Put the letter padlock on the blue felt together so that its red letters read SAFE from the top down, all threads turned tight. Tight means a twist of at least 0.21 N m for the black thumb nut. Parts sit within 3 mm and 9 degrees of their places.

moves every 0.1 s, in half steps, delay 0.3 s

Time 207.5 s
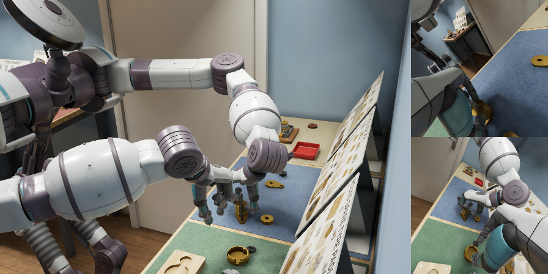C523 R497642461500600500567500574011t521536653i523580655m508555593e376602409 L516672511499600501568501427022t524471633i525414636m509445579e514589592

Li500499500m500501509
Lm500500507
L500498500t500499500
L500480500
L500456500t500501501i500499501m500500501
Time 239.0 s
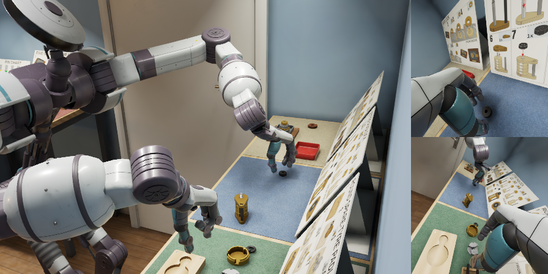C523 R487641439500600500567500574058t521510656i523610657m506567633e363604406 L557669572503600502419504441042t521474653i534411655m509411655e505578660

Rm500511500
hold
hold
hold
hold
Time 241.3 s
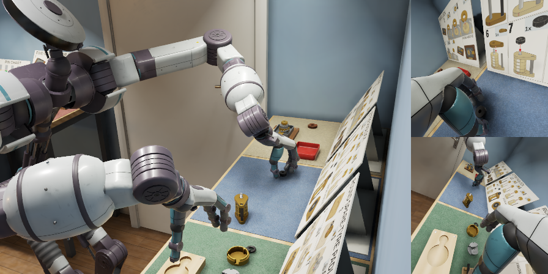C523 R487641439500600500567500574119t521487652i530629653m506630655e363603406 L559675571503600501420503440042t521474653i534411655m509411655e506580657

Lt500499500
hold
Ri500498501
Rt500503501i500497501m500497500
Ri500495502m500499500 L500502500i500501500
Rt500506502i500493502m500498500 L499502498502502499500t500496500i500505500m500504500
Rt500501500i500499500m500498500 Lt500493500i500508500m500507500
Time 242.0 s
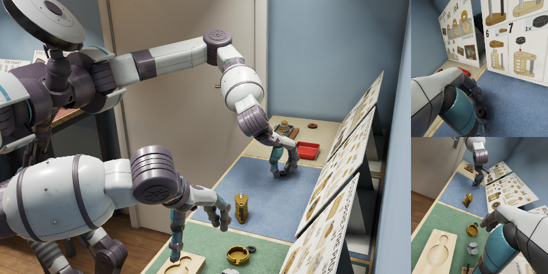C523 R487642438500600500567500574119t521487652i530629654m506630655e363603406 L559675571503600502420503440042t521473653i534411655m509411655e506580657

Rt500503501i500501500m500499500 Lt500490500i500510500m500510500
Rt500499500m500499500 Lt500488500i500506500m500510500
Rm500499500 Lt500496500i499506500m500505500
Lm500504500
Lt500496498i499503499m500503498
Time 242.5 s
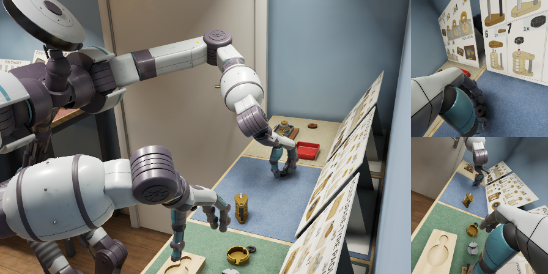C523 R487642438500600500567500574114t522491653i530625655m506627655e363603406 L559675571503600502419504441026t521466653i534420655m509419655e506579657

Lt501489497i499504498m500505498
Lt501484496i499506498m500506497
Rt500501500i500502500
R508504514501502502500t500504500i500498500m500497500 L500484500i499507498m499507497
R519508533505504504500t500507500i500494500m500493500 L499458498
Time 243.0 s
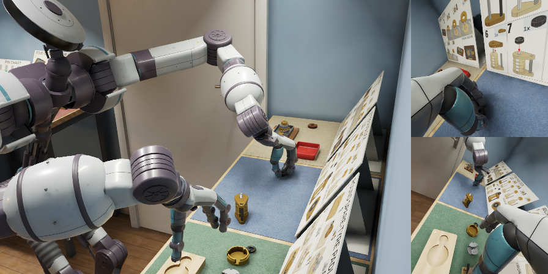C523 R487642438500600500567500574115t521490653i530626655m506626655e363603406 L559675571503600502419504441019t522463653i533424654m509423654e506580657

R534512557514514512500t500509500i500491500m500490500 L488430484e495470503
R544516574527530526500t500510500m500489500 L470412462500502500500e499460487
R554522587541540534500t500511500i500494499m500489500 L450416435e507460465
R560528593551548535500t500511500i500493499m500489500 L430438414501504502500e515466440
R553526582549544527500t500511500i500491500m500489500 L433466414e517470431
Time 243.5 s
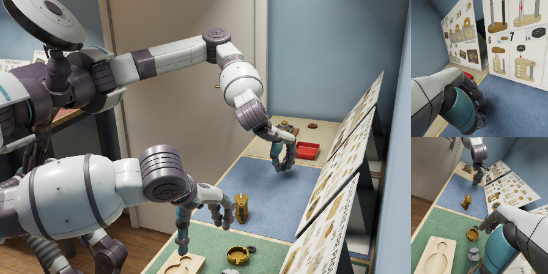C523 R492643448493599508573499569098t522499653i530617655m506618655e372604408 L557664569503600502419504441018t522462653i533424654m508423654e506574657

R538520564538534517500t500511500i500490500m500489500e516508507 L446486432501502502500
R528512551532528511500t500510500i500489500m500490500e505450497 L454494446
R525508550530526508500t500503500i500489500m500495500e509420495 L458498453500502500500
R530514554535530507500t500502500i500496500m500496500e512430500 L453500444
R539524570547540509500t500502500i500496500e514464503 L437502421501504502500
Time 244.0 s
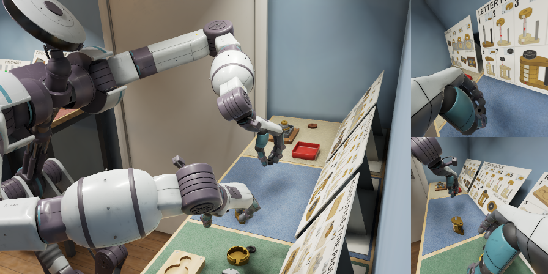C523 R505649472480582553593500536063t522517653i530603655m506599655e382605411 L540653548503600502418504443018t522462653i533424654m508423654e509568642

R543534577553544508500t500501500i500499500e513502506 L423502402
R533550564547540505500t500499500e508540505 L418506397500504500500
R522552545535530500500t499500500i500499500e503554505 L427500408
R507558524519518500500t500501500e499548503 L442504434
R501546509508508498500t500502500e499532503 L463500457t499486496
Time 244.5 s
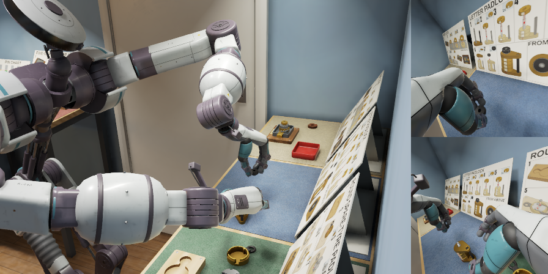C523 R514653490494556583600500507056t522520653i530596655m506595655e386599413 L525653530503600502416504445018t522462653i533424654m508423654e512566619

R499526503e498518501 L484502481
Re497504499
hold
hold
hold
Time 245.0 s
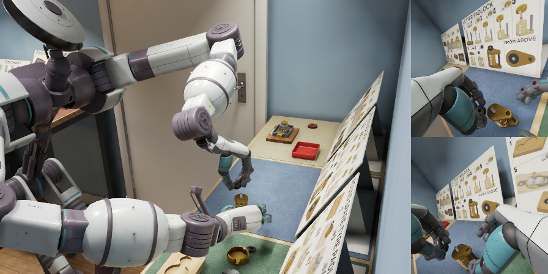C523 R517663494504545589600500496054t522520653i530595655m506595655e387606413 L514654517504600502416504446018t521462653i533424654m508423654e512566607

hold
R499500498
hold
hold
hold
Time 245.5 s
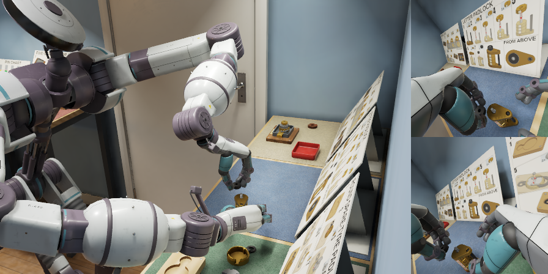C523 R516663494504545589600500496054t522520653i530595655m506595655e387606413 L514654517503600502416504446018t521462653i533424654m508423654e512566607

L501500497
L503500493
L506500490
L506500490
L506500490
L506500490
L506502490
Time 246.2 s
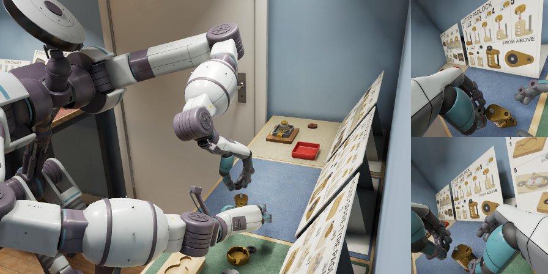C523 R516663494504545589600500496054t522520653i530595655m506595655e386606413 L515654516503600502416504446018t521462653i533424654m508423654e512567606

L506502490
L506500490
L506500490
L503504493
L501508497
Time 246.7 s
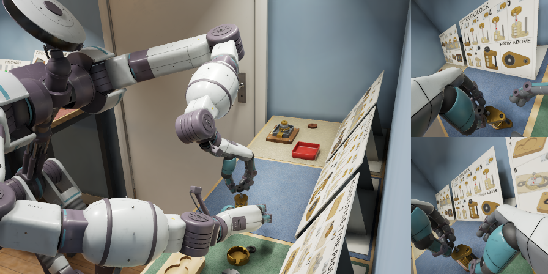C523 R516663494504545589600500496054t522520653i530595655m506595655e386606413 L516654513503600502416504446018t521462653i533424654m508423654e512567603

L500512500
L500512500
L500512500
L500512500
L498510501
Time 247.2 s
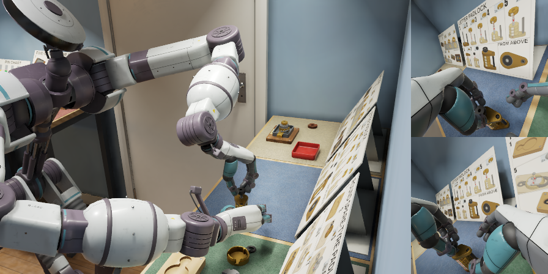C523 R516663494504545589600500496054t522520653i530595655m506595655e386606413 L517656512503600502416504446018t521462653i533424654m508423654e513569602

L500498500
L500498500
hold
L498500501
hold
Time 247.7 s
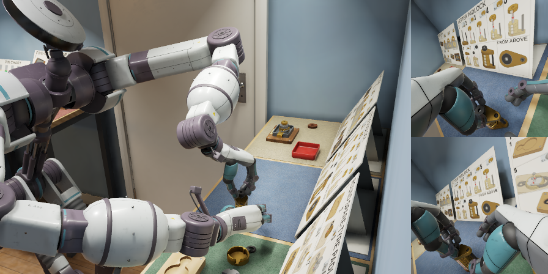C523 R516663494504545589600500496054t522520653i530595655m506595655e386606413 L517657512503600502416504446018t521462653i533424654m508423654e513569602

hold
R499506517e509496504
R497512534e515490505
R498516543e521490508
R497520546e518494508
R498522548e520502509
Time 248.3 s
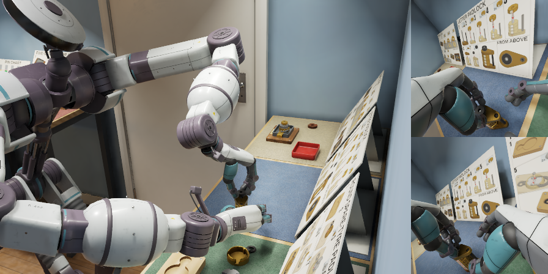C523 R516664497504545589600500496054t522520653i530595655m506595655e388605414 L517657512503600502416504446018t521462653i533424654m508423654e513569602

R500524547e518516510
R501520541e518516510
R502516534e515514510
R501508518e508508505
R500502507e501504502
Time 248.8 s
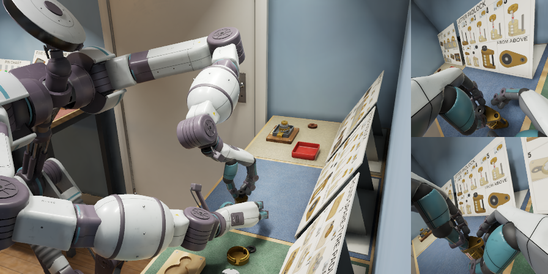C523 R516669509504545589600500496054t522520653i530595655m506595655e393607416 L517657512503600502416504446018t521462653i533424654m508423654e513570602

Re500502500
Rt500502500i500498500m500498500
Rt500505500i500495500m500495500
Ri500495500m500495500
Rt500505500i500494500m500495500
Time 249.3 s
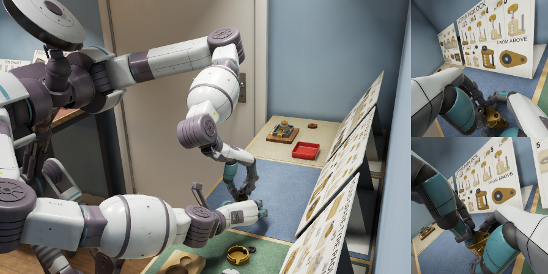C523 R516671512504545589600500496054t522521653i530595655m506595655e394608417 L517657512503600502416504446018t521462653i533424654m508423654e513570602

Rt500504500i500494500m500495500
Rt500504500i500494500m500495500
Rt500504500i500494500m500495500
Rt499504500i500494500m500495500
Rt499505500i500499500m500494500
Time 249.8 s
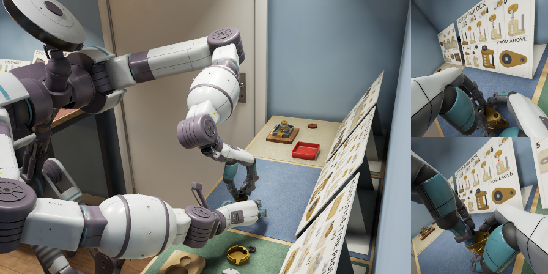C523 R516671512504545589600500496039t522527653i530587655m506587655e394608417 L517657512503600502416504446018t521462653i533424654m508423654e513570602

Rt500506499i500495499m500498499
Rt502518495i500487496m500494497
Rt503530490i500479493m500490495
Rt503533489i500477492m500489495
Rt503530490i499478493m500489496
